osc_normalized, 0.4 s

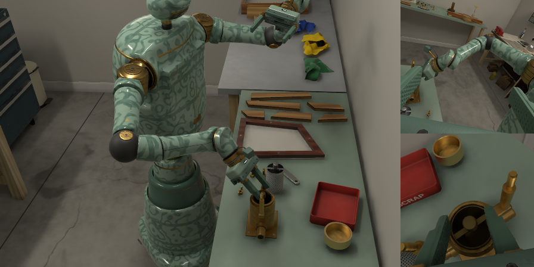R 554 -311 150, 70 -4 -71, -7 -100 -2, 44. L 424 56 499, -13 -96 -23, -99 10 14, 110. Base. Camera 915 -1249 1104, -42 69 -59, 88 48 -7

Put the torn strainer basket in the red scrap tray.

[-0.002, -0.004, -0.066, 0.000, 0.000, 0.000, 0.20, 0.000, 0.000, 0.000, 0.000, 0.000, 0.000, -1.00, 0.000, 0.000, 0.000]
